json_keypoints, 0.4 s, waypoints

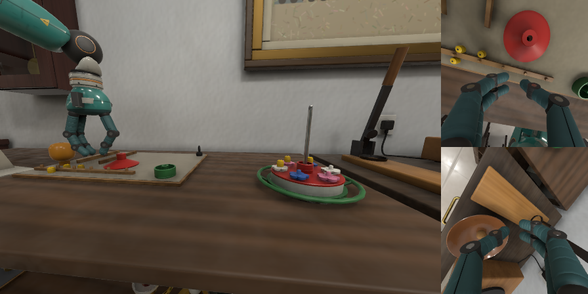R 694 -243 160, 25 31 -92, 36 85 39, 15, tips 0 -17 145, 12 16 147, -12 16 147. L 322 513 75, -2 -1 -100, 60 -80 -1, 17, tips 0 18 146, 12 -17 147, -12 -16 146. Base. Head 31 10. Camera 172 48 145, 84 51 -17, 52 -85 0
{"right": {"points": [663.3, -280.4, 270.4, 687.4, -258.3, 153.6, 700.3, -228.3, 167.3], "thumb": [0.0, -16.9, 145.5], "index": [11.5, 15.6, 147.1], "middle": [-11.5, 15.7, 146.9]}, "left": {"points": [324.1, 513.7, 194.9, 333.1, 497.9, 74.8, 310.5, 527.9, 75.0], "thumb": [0.0, 17.8, 145.8], "index": [11.5, -17.2, 147.1], "middle": [-11.5, -16.4, 146.2]}, "base": [0.0, 0.0, 0.000], "head": [0.546, 0.172]}

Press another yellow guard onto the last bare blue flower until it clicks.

{"right": {"points": [663.4, -280.2, 269.6, 687.4, -258.1, 152.8, 700.3, -228.2, 166.4], "thumb": [0.0, -16.7, 145.5], "index": [11.5, 15.7, 147.1], "middle": [-11.5, 15.8, 146.9]}, "left": {"points": [257.4, 628.6, 183.3, 267.7, 613.1, 63.3, 242.8, 640.7, 63.3], "thumb": [0.0, 17.4, 145.8], "index": [11.5, -17.5, 147.1], "middle": [-11.5, -16.8, 146.3]}, "base": [0.2, 0.0, 0.000], "head": [0.544, 0.172]}
